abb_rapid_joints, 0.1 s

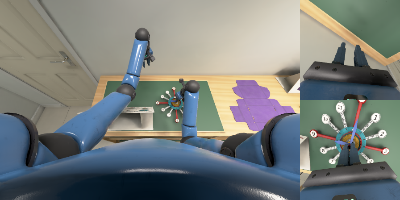R joints 3 3 121 6 -113 157, 465 -214 119, 20 8 -98, 39 -92 0, 7. L joints -17 51 71 0 -113 42, 681 30 258, 15 -5 -99, -41 91 -10, 28. Torso joints 702. Base. Head 0 62. Camera 95 0 789, 47 0 -88, 0 -100 0
T_ROB_R: MoveAbsJ [2.9,3.4,121.4,5.9,-113.2,157.2], vmax, fine, tool0;
T_ROB_R: g_MoveTo 7.3;
T_ROB_L: MoveAbsJ [-17.2,50.7,70.7,0.0,-112.5,41.9], vmax, fine, tool0;
T_ROB_L: g_MoveTo 27.6;
Set_torso [702.0];
Set_base [0.0,0.0,0.0];
Set_head [0.0,61.8];

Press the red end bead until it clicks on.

T_ROB_R: MoveAbsJ [3.6,4.1,124.1,6.1,-114.1,157.6], vmax, fine, tool0;
T_ROB_R: g_MoveTo 30.4;
T_ROB_L: MoveAbsJ [-17.2,50.6,70.8,0.0,-112.6,41.9], vmax, fine, tool0;
Set_base [0.0,0.1,0.0];
